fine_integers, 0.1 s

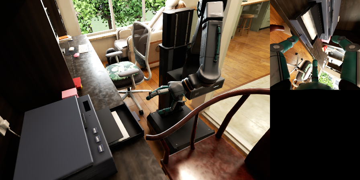R 298 -440 188, -37 -77 -52, -65 -18 74, 103, tips 0 -60 147, 51 30 147, -51 30 147. Camera 766 -702 664, -75 27 -60, 39 92 -8
29778,-44020,18846,18687,-9934,545,10314,0,-5970,14679,5149,2989,14674,-5146,2984,14675

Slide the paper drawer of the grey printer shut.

23937,-46707,14205,20579,-10093,-406,10334,0,-5980,14701,5142,2976,14670,-5138,2978,14670
